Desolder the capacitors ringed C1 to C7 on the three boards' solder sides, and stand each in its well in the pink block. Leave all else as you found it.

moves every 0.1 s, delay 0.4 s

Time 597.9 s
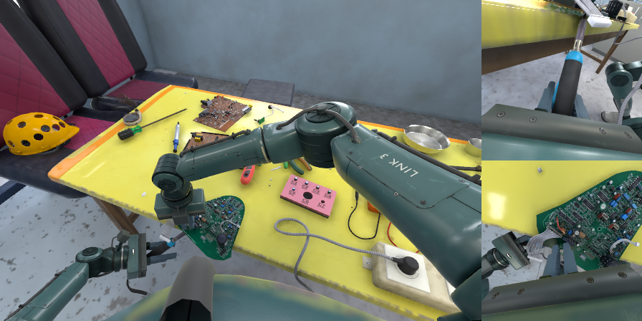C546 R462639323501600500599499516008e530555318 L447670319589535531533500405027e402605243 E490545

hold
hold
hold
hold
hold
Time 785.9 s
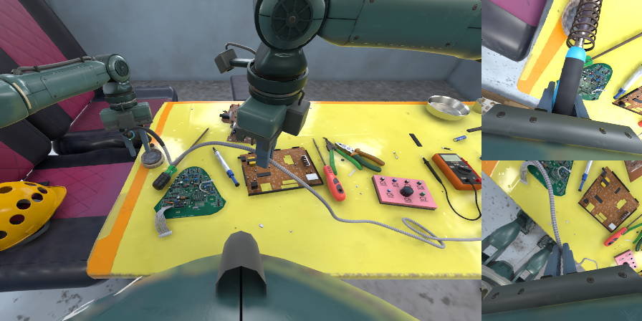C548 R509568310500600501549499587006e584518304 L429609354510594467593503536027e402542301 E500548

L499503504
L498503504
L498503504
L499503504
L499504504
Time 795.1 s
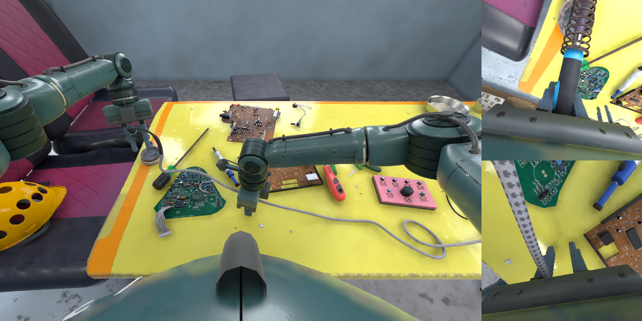C548 R506638327500600500526500596028e573555308 L428610359512591461594502535025e415545307 E500548

L499501501
L499502502
L499502503
L499502503
L499502503
L499503503
L499503503
L499503502
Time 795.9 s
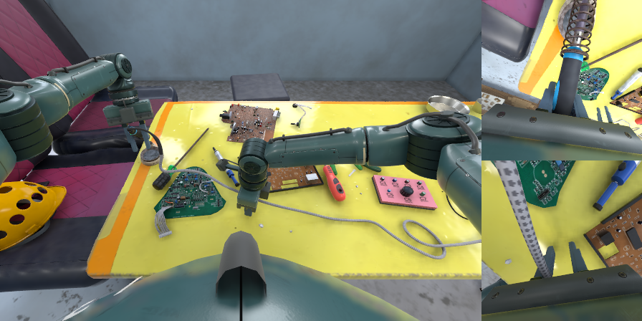C548 R506638327500600500526500596028e573555308 L428611360512591461594502535025e418546308 E500548

L499502502
L499503503501500500500
L499503503
L499503502502500501500
L500503502
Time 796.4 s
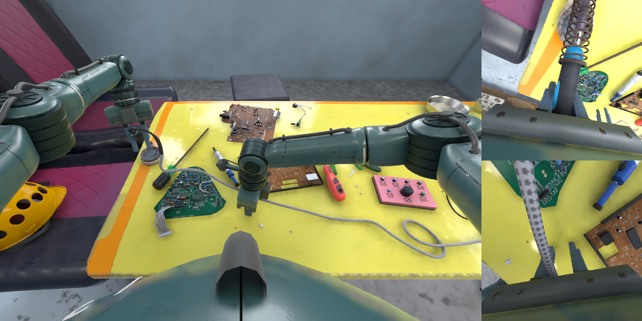C548 R506638327500600500526500596028e573555308 L427613362512591461594502535025e424548309 E500548

L499503502
L499503502501500500500e500500499
L500500500500500500500e499499500
Le489500497
Le491499498
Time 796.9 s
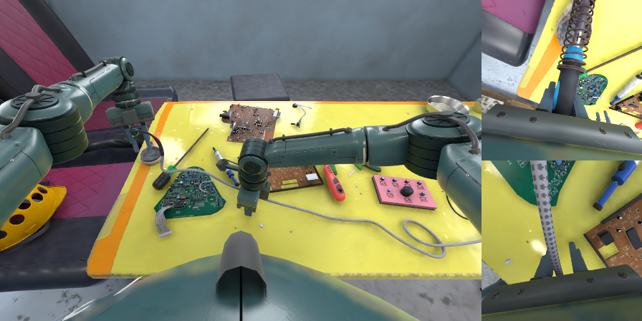C548 R509640327500600500527500596028e576558308 L430617364511592463594502534025e431552311 E500548

hold
L500500500500500500500
hold
L500501499500500500525
hold
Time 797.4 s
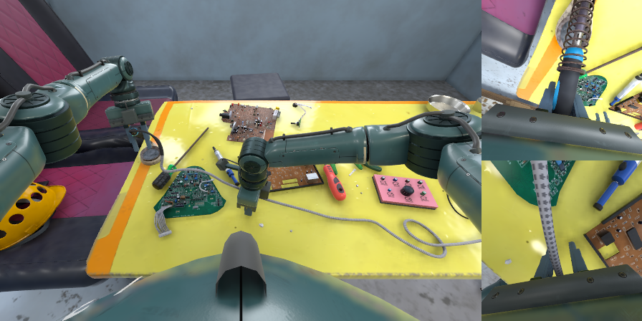C548 R509640327500600500527500596028e576557308 L430616364511592464594502534025e429551311 E500548

hold
hold
L500500500
hold
hold
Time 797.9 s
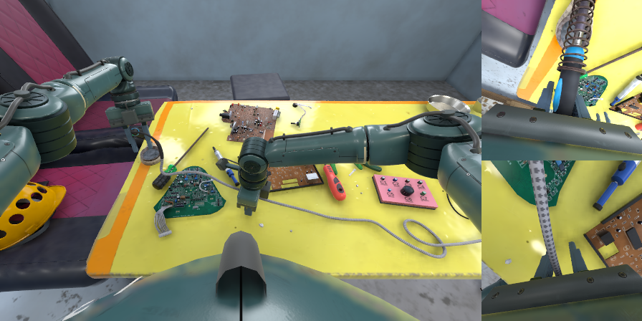C548 R509640327500600500527500596028e576557308 L430616364511593464594502534039e427551311 E500548

R500496500 L500496500
R500492500 L500490499
R500484500 L500479497501500500500
R500477500 L500469495
R500473502500499500500 L501463494
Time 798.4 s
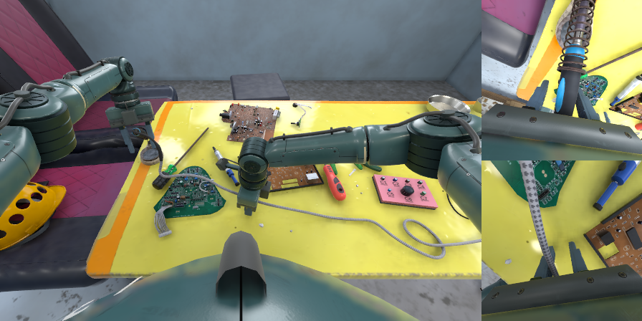C548 R509640327500600500527500596028e576557308 L430616364511592464594502534050e427550310 E500548

R501474505500498500516 L504462494501500498526
R501481516500495500500e499487502 L512464493503501495500
R501489528500492500500e493491503 L520465491506501492500e471486486
R502497539500489500500e488498503 L529467490509500489500
R503503547500487500500e483504503 L536468489511500487500
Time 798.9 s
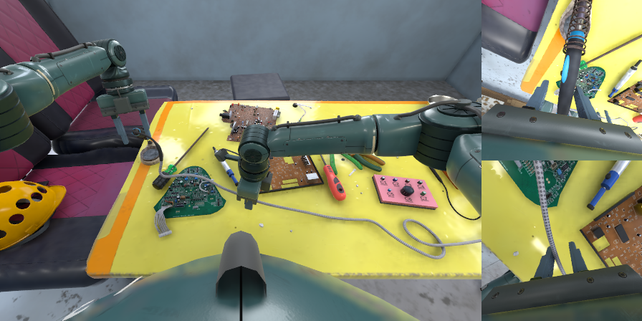C548 R509629328500600500526500597028e578551309 L430602362511593465594502534050e413540307 E500548

R504505551500486500500e477504504 L540468488512501485500
R503506551501485500500 L540467488513501485500
R503505549501486500500 L538468489512500485500
R503506545501487500500 L536470490511500486500
R503505535501490500500 L529477492509500489500
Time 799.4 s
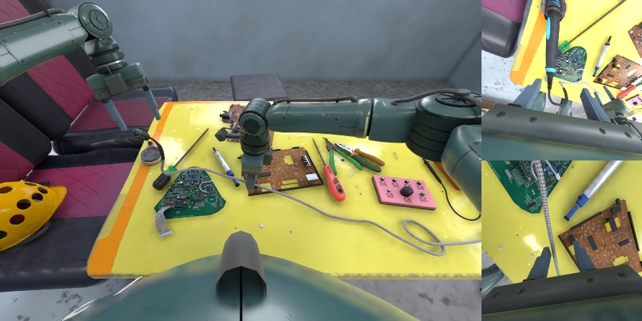C548 R510626344500600500511500599044e573550310 L442586358525594477593483532076e400535300 E500548

R502503523501493500500 L519485494506500492500
R501502513 L510492497
hold
hold
hold
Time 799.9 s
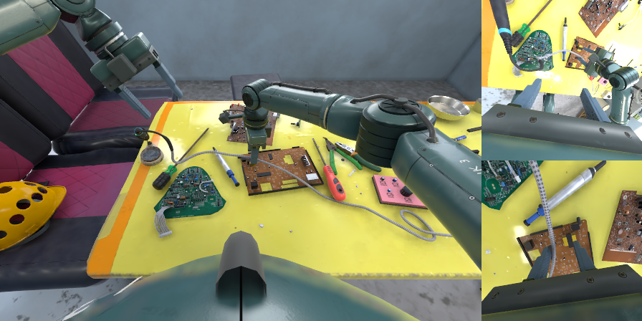C548 R512628368500600499486501599044e555554311 L461570352548588497586455524076e392534293 E500548

hold
hold
hold
L500501500
hold
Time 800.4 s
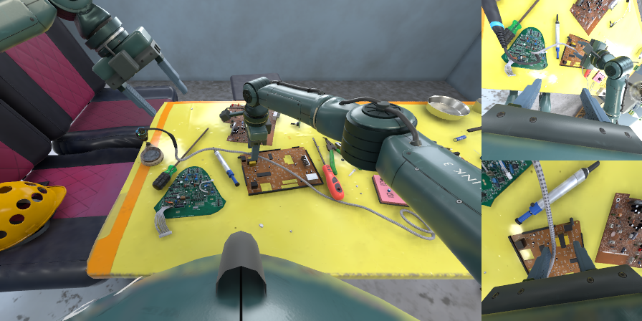C548 R512629371500600499484501599044e551555310 L464568351551586498584451523076e391534293 E500548

hold
hold
hold
hold
hold
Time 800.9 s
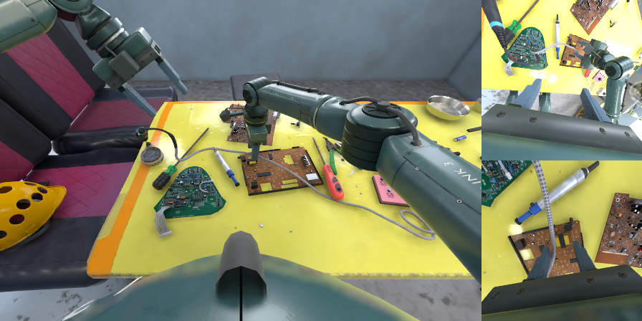C548 R512629371500600499484501599044e551555310 L464568351551586498584451523076e391534293 E500548

hold
hold
R500503501
R500507501500500499500
R500513500
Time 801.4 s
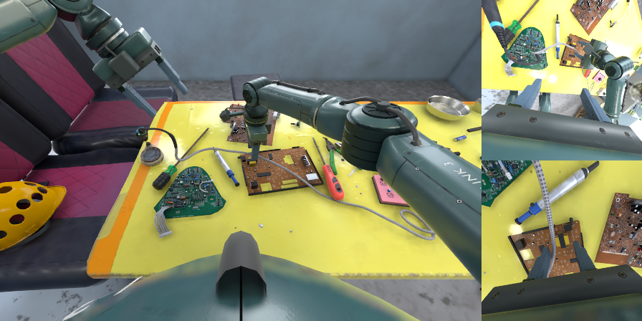C548 R512629371500600499484501599044e551555310 L464568351551586498584451523076e391534293 E500548

R501517500500499498500
R501518500
R500516500
R501514501
R501511501
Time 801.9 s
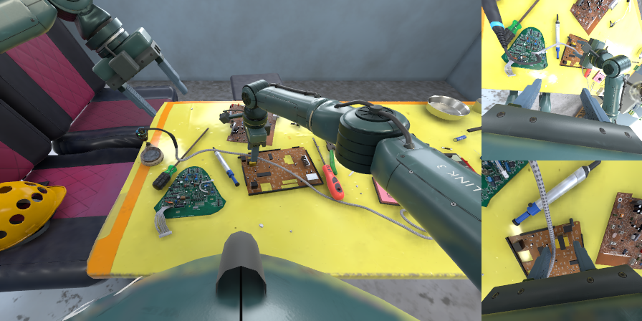C548 R512633371501600499483501599044e547558309 L464568351551586498584451523076e391534293 E500548

R500508500
R500505500
hold
hold
R499500500500500500460
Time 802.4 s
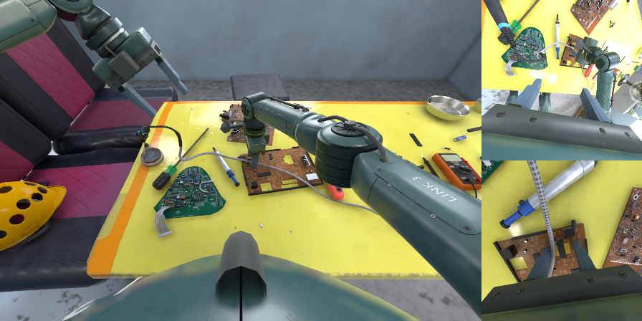C548 R512640371502600499483501598044e540562307 L464568351551586498584451523076e391534293 E500548

R500500500500500500460
R500501500500500500460
R500501501500500500464
hold
hold
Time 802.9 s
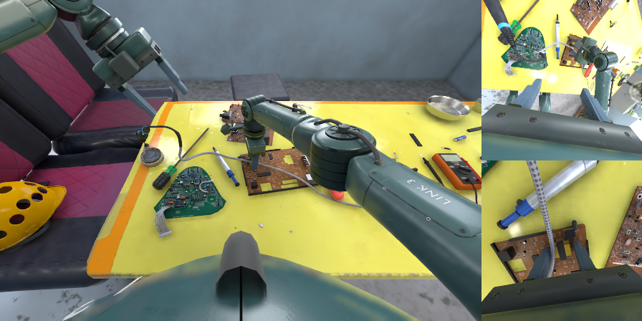C548 R512641371502600499483501598038e539562306 L464568351551586498584451523076e391534293 E500548

hold
hold
hold
hold
hold
